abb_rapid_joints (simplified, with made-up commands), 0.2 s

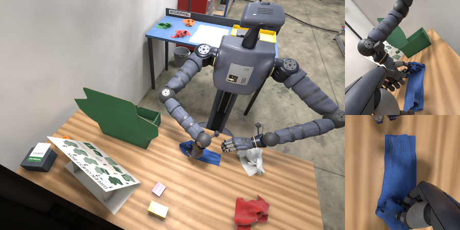R joints 68 27 -89 84 73 -92 9, 462 -158 42, -50 -58 -64, 42 49 -76, 3, tips 16 39 125, 16 59 125, 3 56 125, -12 52 122, -28 53 109. L joints 67 53 -100 113 109 -12 -48, 430 45 93, 10 -41 -91, -23 88 -42, 56, tips 15 -12 124, 21 -83 125, 4 -83 125, -13 -83 122, -28 -84 109. Torso joints 723. Base. Camera 1003 -134 962, -62 -18 -76, -30 95 2
T_ROB_R: MoveAbsJ [68.0,26.6,-88.5,83.8,73.1,-92.4,9.2], v10, fine, tool0;
T_ROB_R: g_MoveTo 3.5;
T_ROB_R: Set_thumb [15.8,38.8,124.9];
T_ROB_R: Set_index [16.1,58.9,125.2];
T_ROB_R: Set_middle [2.9,55.6,124.9];
T_ROB_R: Set_ring [-12.5,51.6,122.0];
T_ROB_R: Set_little [-27.7,52.9,109.3];
T_ROB_L: MoveAbsJ [67.0,53.1,-99.9,113.4,109.4,-12.2,-48.2], v10, fine, tool0;
T_ROB_L: g_MoveTo 56.2;
T_ROB_L: Set_thumb [15.1,-11.6,124.3];
T_ROB_L: Set_index [21.3,-82.8,124.8];
T_ROB_L: Set_middle [3.9,-82.7,125.0];
T_ROB_L: Set_ring [-12.6,-82.8,121.9];
T_ROB_L: Set_little [-27.7,-84.5,109.1];
Set_torso [723.1];
Set_base [0.0,0.0,0.0];

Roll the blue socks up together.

T_ROB_R: MoveAbsJ [67.8,27.9,-88.0,85.7,72.7,-91.1,9.1], v40, fine, tool0;
T_ROB_R: g_MoveTo 0.5;
T_ROB_R: Set_thumb [16.8,47.7,119.9];
T_ROB_R: Set_index [20.1,55.8,123.2];
T_ROB_R: Set_middle [3.8,63.6,124.9];
T_ROB_R: Set_ring [-12.5,60.6,123.0];
T_ROB_R: Set_little [-29.7,65.9,111.3];
T_ROB_L: MoveAbsJ [67.1,53.1,-100.0,113.4,109.3,-12.1,-48.1], v10, fine, tool0;
T_ROB_L: Set_index [20.9,-83.6,124.7];
T_ROB_L: Set_middle [3.8,-82.5,125.0];
T_ROB_L: Set_little [-27.6,-84.5,109.1];
